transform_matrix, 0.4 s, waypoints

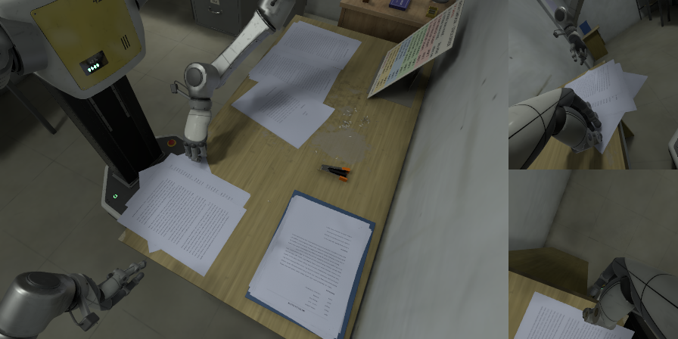R 517 -352 55, 8 87 -49, -8 -49 -87, 15, tips 15 29 134, 17 72 135, 7 47 80, -11 43 72. L 382 2 17, 3 -5 -100, -46 89 -6, 6, tips 17 -40 134, 26 -63 135, 7 -63 135, -11 -44 71. Base. Camera 828 -323 761, -30 43 -85, 82 57 0
right matrix: 0.994 -0.082 0.075 0.517 -0.106 -0.488 0.866 -0.352 -0.035 -0.869 -0.494 0.055; gripper: 0.015; thumb: 0.015 0.029 0.134; index: 0.017 0.072 0.135; middle: 0.007 0.047 0.080; ring: -0.011 0.043 0.072
left matrix: -0.889 -0.457 0.027 0.382 -0.458 0.888 -0.052 0.002 0.000 -0.059 -0.998 0.017; gripper: 0.006; thumb: 0.017 -0.040 0.134; index: 0.026 -0.063 0.135; middle: 0.007 -0.063 0.135; ring: -0.011 -0.044 0.071
base: 0.000 0.000 0.000

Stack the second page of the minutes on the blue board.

right matrix: 0.989 -0.113 0.093 0.510 -0.140 -0.559 0.817 -0.319 -0.040 -0.821 -0.569 0.057; ring: -0.011 0.043 0.071
left matrix: -0.888 -0.458 0.025 0.381 -0.459 0.887 -0.049 0.005 0.000 -0.055 -0.999 0.014; gripper: 0.013; thumb: 0.016 -0.034 0.135
